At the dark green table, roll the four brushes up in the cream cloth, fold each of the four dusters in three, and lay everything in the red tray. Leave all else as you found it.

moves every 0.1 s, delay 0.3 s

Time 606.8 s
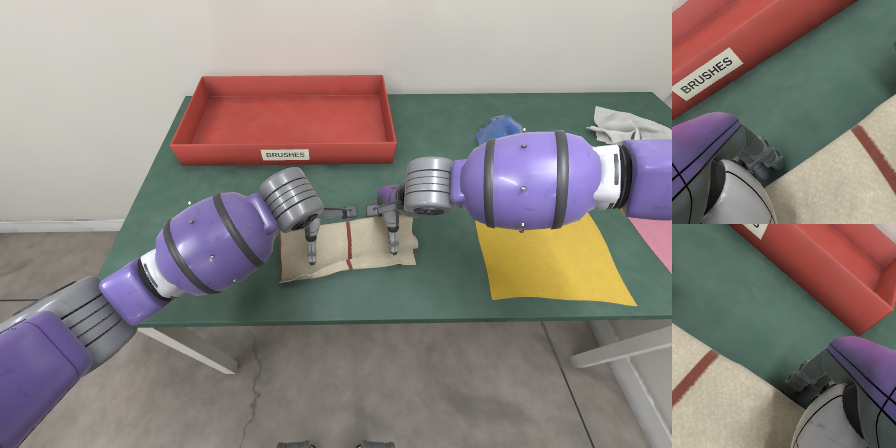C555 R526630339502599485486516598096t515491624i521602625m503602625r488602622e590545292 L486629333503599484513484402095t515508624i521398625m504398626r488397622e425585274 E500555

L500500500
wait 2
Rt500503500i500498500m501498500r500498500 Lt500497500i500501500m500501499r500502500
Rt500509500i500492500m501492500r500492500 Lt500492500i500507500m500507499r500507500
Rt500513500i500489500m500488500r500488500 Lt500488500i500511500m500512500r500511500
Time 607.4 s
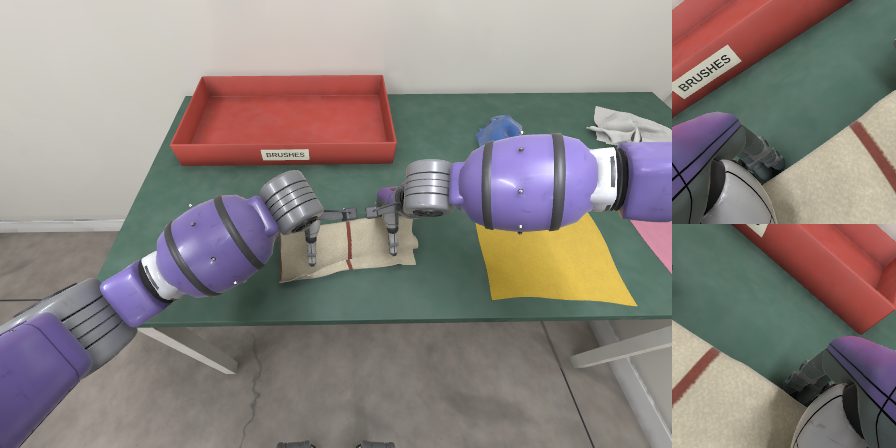C555 R526630339502599485486516598095t515492624i521602625m504602625r488602622e590545292 L486630333503599484513484402095t515508624i521398625m504398626r488397622e425586274 E500555

Rt500512500i500490500m500488500r500488500 Lt500489500i500510500m500513501r500511500
Rt500512500i500489500m500488500r500488500 Lt500488500i500510500m500512500r500511500
Rt500513500i500489500m500488500r500488500 Lt500487500i500510500m500512500r500512500
Rt500512500i500490500m500488500r500488500 Lt500488500i500510500m500512500r500512500
Rt500510500i500489500m500488500r500488500 Lt500490500i500511500m500512500r500512500
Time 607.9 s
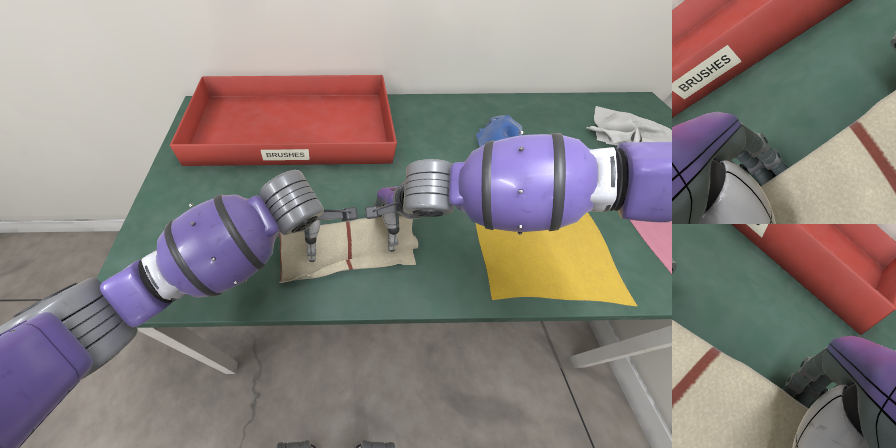C555 R526630339502599485486516598068t515506624i521589626m504589625r488589622e590545292 L486630333503599484513484402069t515495624i521410626m504412626r488410622e425586274 E500555

Rt500509500i500488500m500488500r500488500 Lt500491500i500512500m500513500r500512500
Rt500509500i500488500m500490500r500493500 Lt500491500i500513500m500508500r500512500
Rt500508500i500493500m500494500r500495500 Lt500497500i500507500m500507499r500506500
Rt500501499i500497499m500498499r500496500 Lt500496499i500504499m500504499r500507499
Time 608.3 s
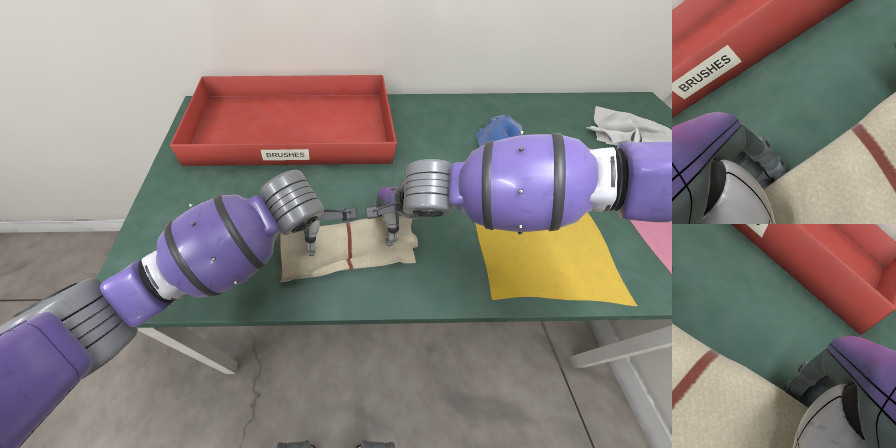C555 R526630339502599485486516598042t515518624i521577626m504575625r488575622e590545292 L486630333503599484513484402044t515482625i521422626m504425626r488423622e425586274 E500555

Rt501508498i500493498m500496498r500492500 Lt500487498i500507498m500506498r500508499
Rt501514496i500490497m500494498 Lt501480496i500510497m500507497
Rt501518496i499489498m500494499 Lt501477496i500511498r500504499
Ri499491498r500497499 Lm500504499r501505498
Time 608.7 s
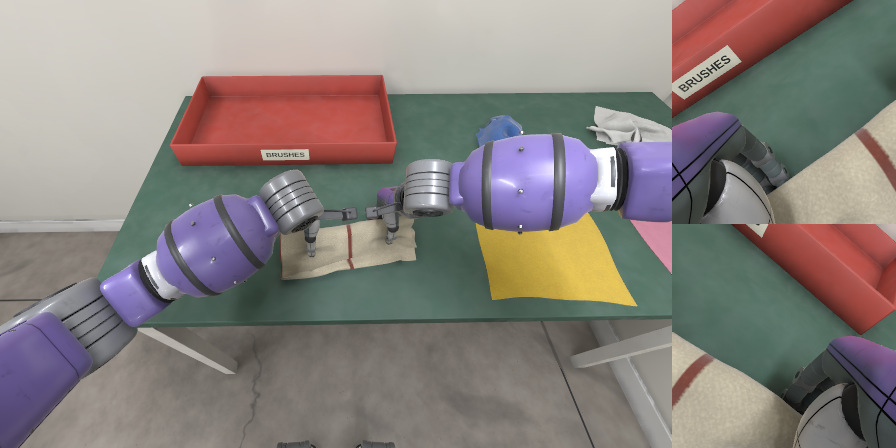C555 R526630339502599485486516598031t515522625i521568626m504568626r488567622e590545292 L486630333503599484513484402040t515486625i521431626m504430626r487431622e425586274 E500555

Lm500503500
Ri500492498m500496499r500496499 Lt501484497i499508498m500504500
Ri500491498 Lt501483496m500505499r500502500
Ri500492498 Li499509498
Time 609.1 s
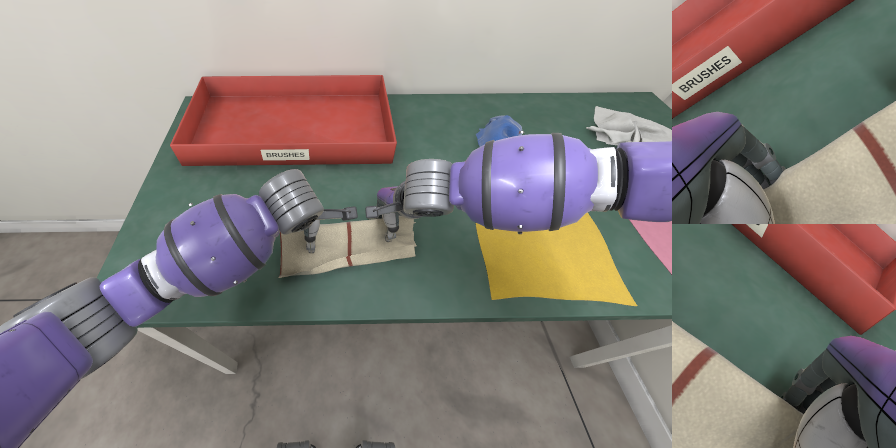C555 R526630339502599484486516598021t515527624i521563625m504564625r488562622e590545292 L486630333503599484513484402028t516478624i521436625m504435624r488436622e425585274 E500555

Rt501512497i500493498r500497500 Lt501483496m500505499
Rt501510498 Lr500503499
Rt501509498i500495498m500497499 Lt501483496i500509497
Rt501508499i500495499 Lm501506498
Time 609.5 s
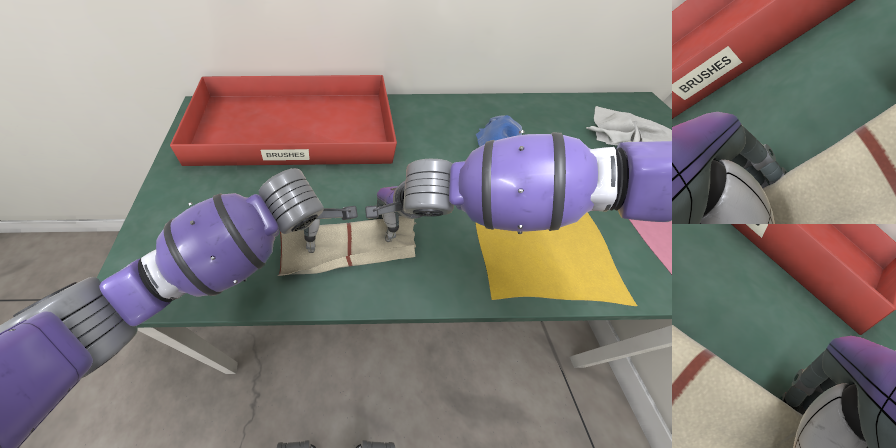C555 R526630339502599484486516598021t515527624i521563625m504563625r487560622e590545292 L486630333503599484513484402026t515477624i521436625m504435625r488436622e425585274 E500555

Rt500507499m500499500r500498499 Lt501485497
Rt500507499i500497500 Lt501487497i500507498m500504499
Rt500506499r500497499 Lt500493499i500503499m500502500r500501500
Rt500505499 Lt500494499
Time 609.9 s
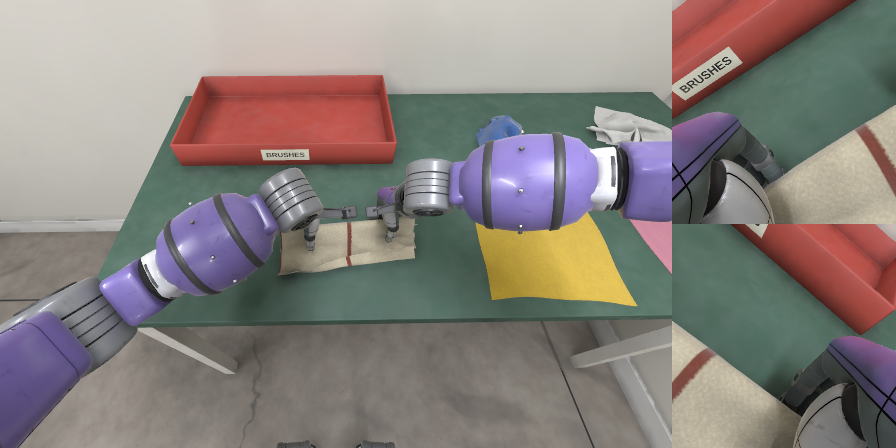C555 R526630339502599485486516598021t515526624i521562625m504562625r487559623e590545292 L486629333503599484513484402021t515474624i521438625m504437624r488437622e425585274 E500555

Ri500497499
Rt500504499r501497499
Ri500498500
hold
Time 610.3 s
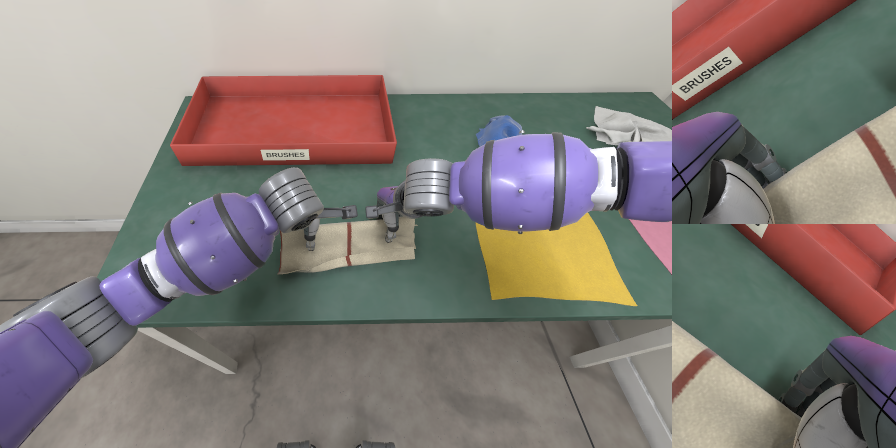C555 R526630339502599485486516598022t515526625i521562626m504562625r487559622e590545292 L486629333503599484513484402022t515474624i521437625m504437625r487437622e425585274 E500555

Rt500504500
hold
hold
Rm500499500
Rr500497500
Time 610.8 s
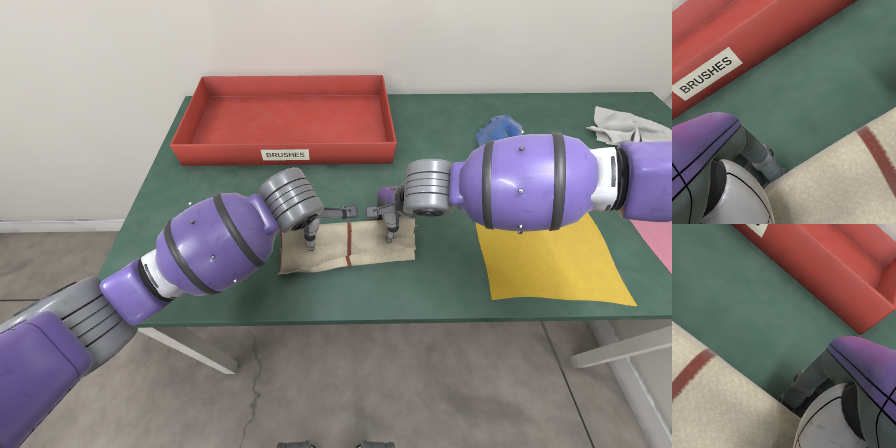C555 R526630339502599485486516598022t515525625i521562626m504562625r487558622e590545292 L486629333503599484513484402022t515474624i521438625m504437625r487437622e425585274 E500555

Rt500505499
hold
hold
Rr500498499
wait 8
L500500500
hold
hold
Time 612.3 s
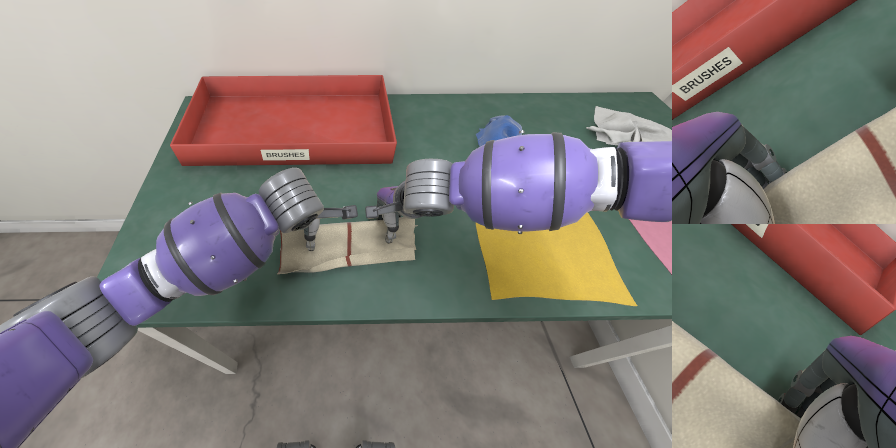C555 R526630339502599485486516598023t515525625i521562626m504562625r487557622e590545292 L486629333503599484513484402022t515474624i521438625m504437625r487437622e425585274 E500555

hold
Rt500504500i500499500m500500501r500499500 L500502499t500495500i500502500m500501500r500501500
R500500500501500500500t500493501i500511502m500512502r500513502 L500503499501500501500t500507502i500490503m500489502r500489502
Rt500476501i500528502m500530502r500533502 Lt500523502i500475503m500473502r500472502
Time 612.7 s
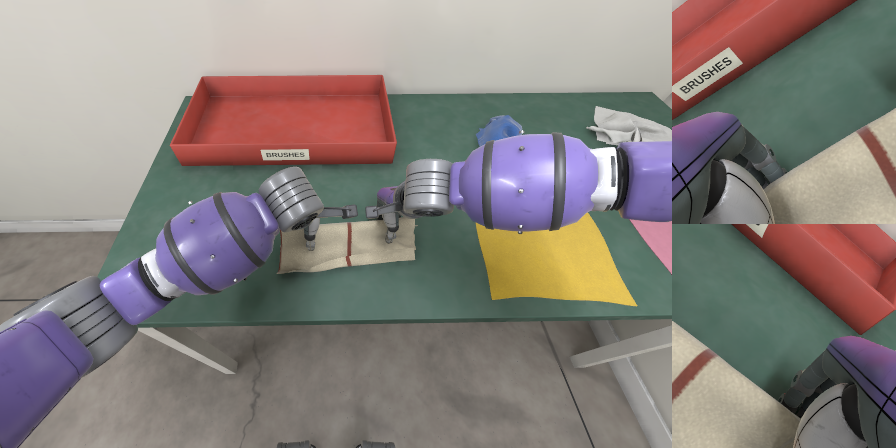C555 R526630339502599485486516598022t515525625i521562626m504562625r487557622e590545292 L486629333503599484513483402022t515474624i521438625m504437625r487437622e425585275 E500555

R500499500501500500500t500470499i500536499m500535499r501538500 L500502499501500501500t500530500i500464499m500469500r500466499
R500498501t500476497i499527497m500523498 L500499500502500500500t500526498i500473497m500479499r500475498
R500498501501500500500t500488498m500513498r501514497 Lm500485498r500486498
R500499501502501500500r500507498 L499500500501500500500
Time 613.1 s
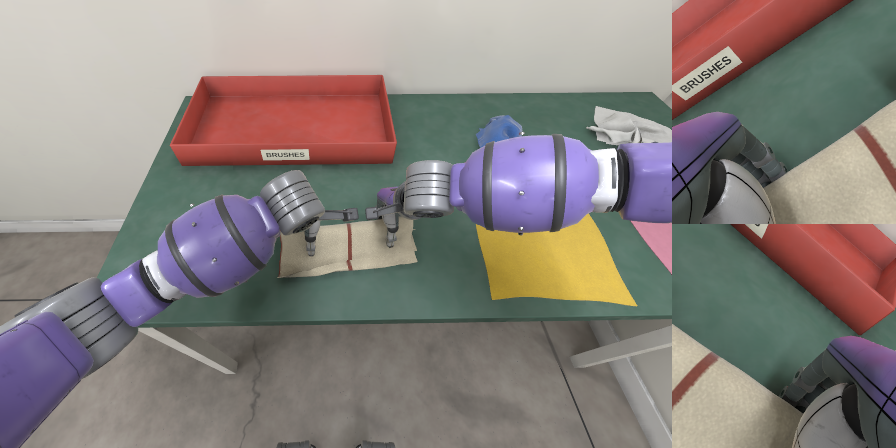C555 R526630339502599485486515598059t515509627i522583629m504583628r487580625e590545292 L486630333502599484513484402055t515489626i521419628m504418628r487417625e425586274 E500555

Ri500501500 L500499501501500501500r500498499
R500500500501500501500 L500499501502500501500
R500499500
R500499500502500500500 L500500500502499500500
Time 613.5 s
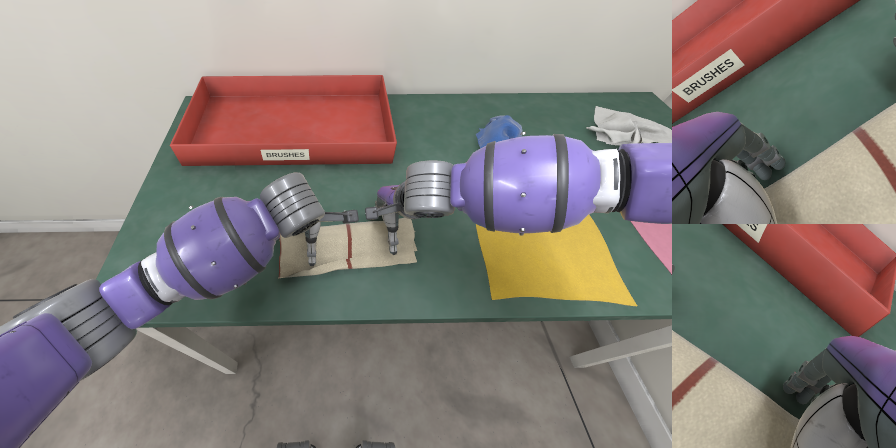C555 R526629339502599487487513598096t515492624i521602625m504602626r488602622e591545292 L486630333501599487513487402095t515508624i521398625m504398625r487397622e425586274 E500555

R500499501502500500500
R500499501502500500500 L500500500502500500500
L500500501
R500500500502500501500 L500500501502500500500
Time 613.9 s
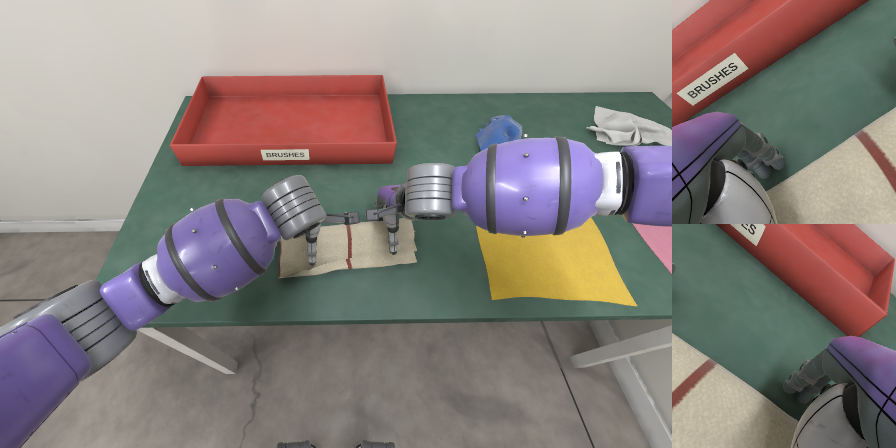C555 R526629339502599490487511599096t515491624i521602625m504602626r488602622e591546291 L486629333501599489514489402096t515509624i521398625m504398625r487397621e425586273 E500555

R500500501
R500499501501500500500 L500500500501500501500
R500499501501500500500 L499500501501500501500
R499500501502500500500 L500500501502500500500
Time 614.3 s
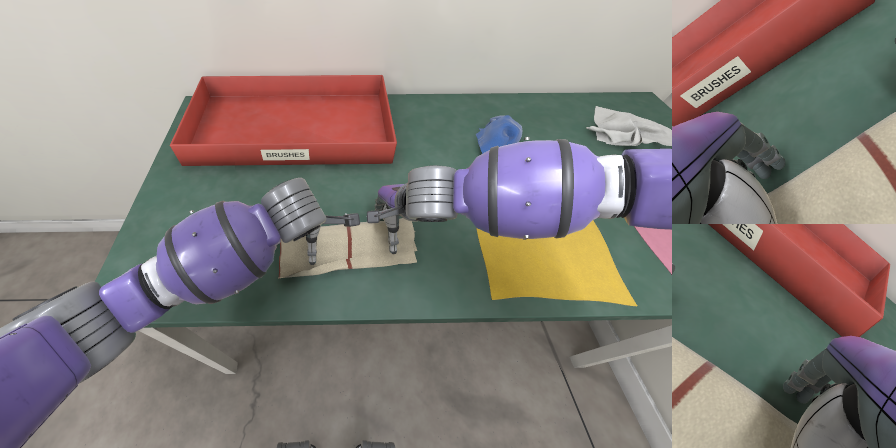C555 R526629340501600492487508599096t515491624i521602625m504602626r488602622e592546291 L486629334501600492514492401096t515509624i521398625m504398625r487397621e424586273 E500555

L500500501
R500500500501500500500 L500500501501500500500
R500500500501500500500 L499500501501500500500
R500500501 L500500501502500500500
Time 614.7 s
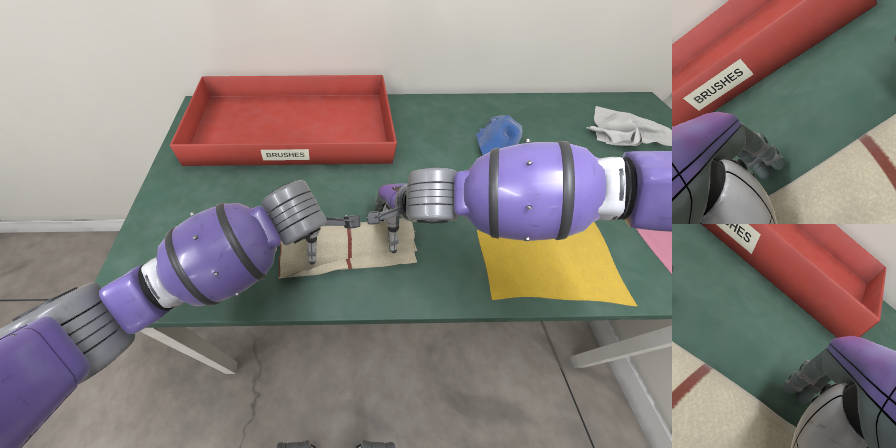C555 R526629340501600494487506599096t515491624i521602625m504602626r488602622e592546291 L486629334501600494514494401096t515509624i521398625m504398625r487397621e424586273 E500555

R500500501501500500500 L500500501
R500499501502500501500 L500500501
R500500501 L500500501501500500500
hold
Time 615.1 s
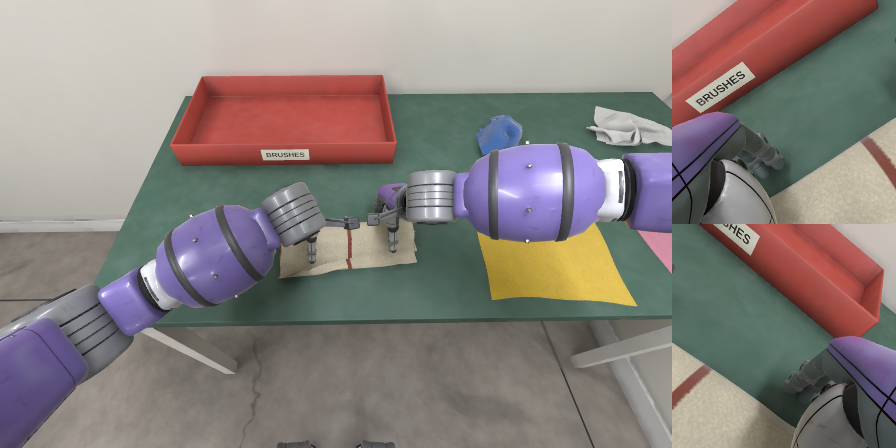C555 R526628340501600495487505599096t515491624i521602625m504602626r488602622e592547290 L485629335500600496514496401096t515509624i521398625m504398625r487397621e424586273 E500555

hold
hold
hold
hold
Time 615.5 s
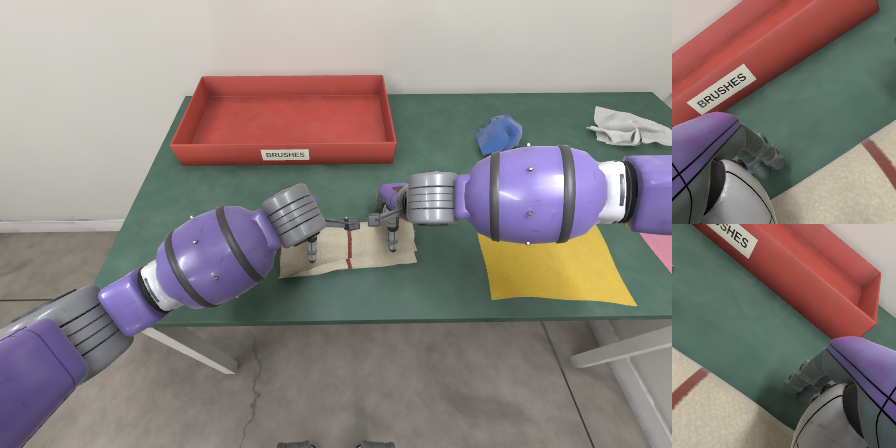C555 R526628341500600497487503599096t515491624i521602625m504602626r488602622e592547290 L485629335500600497514497401096t515509624i521398625m504398625r487397621e424586272 E500555

R500501500
R500502500501500500500 L500502500
R500503499 L500503500501500501500
R500503499501500500500 L500503500
R500504500 L500503500501501500500
R500504500501500500500 L500503500
R500504500 L500503500501500500500
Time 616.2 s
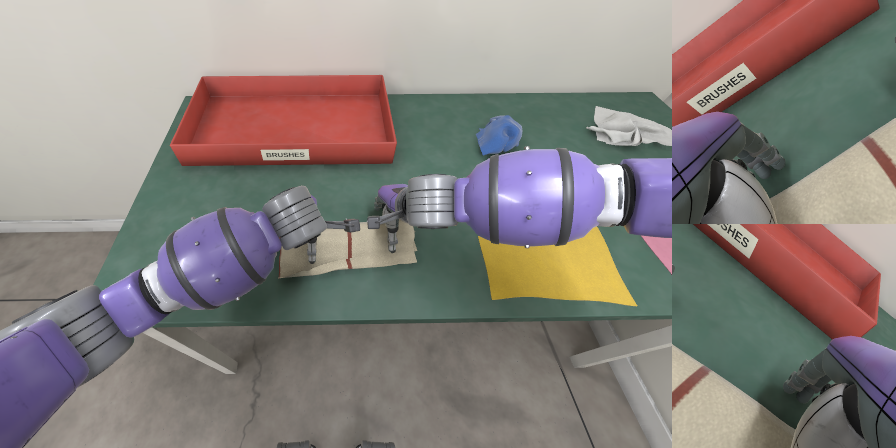C555 R526629341500600498487502599096t515491624i521602625m504602626r488602622e592548290 L485630335500600498514498401096t515509624i521398625m504398625r487397621e424587272 E500555

R500504499501500500500 L500503500
R500504499501500500500 L501504500501500500500
R500503500 L500503500
R500502500501500500500 L500502500501500500500
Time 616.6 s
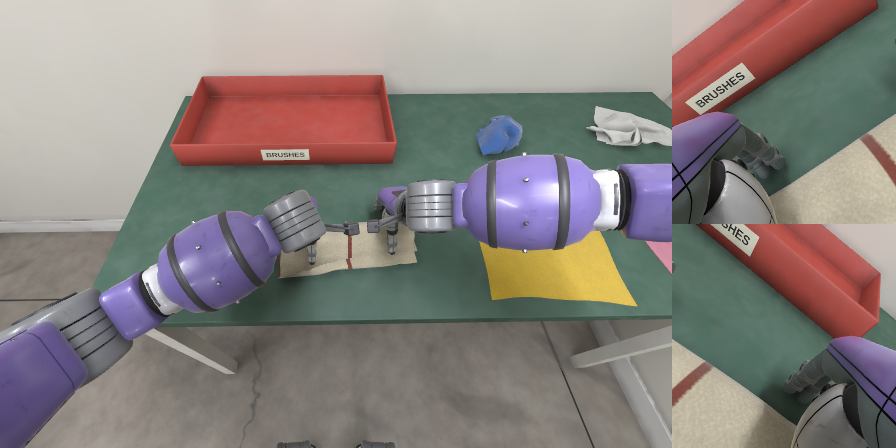C555 R526631341500600499487501599096t515491624i521602625m504602626r488602622e592549289 L485631335500600499514499401096t515509624i521398625m504398625r487397621e424587272 E500555

L500501500
R500501500
hold
hold
